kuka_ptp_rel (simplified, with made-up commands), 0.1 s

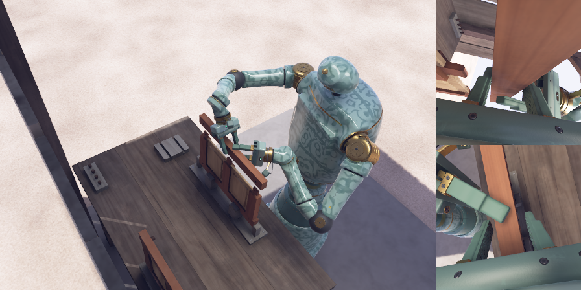R joints 89 21 -66 82 137 -109 -6, 483 -10 1204, -12 48 -87, 97 24 0, 50. L joints 45 28 -63 132 1 -74 -9, 473 8 1200, 89 -45 0, 0 0 100, 45. Torso joints 418. Base. Camera 936 914 2388, -26 -61 -75, -94 35 4

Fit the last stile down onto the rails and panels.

R: PTP_REL {A1 0.03, A2 -0.10, A3 -0.02, A4 -0.11, A5 -0.02, A6 0.00, A7 -0.01}
L: GRIP(34.5)
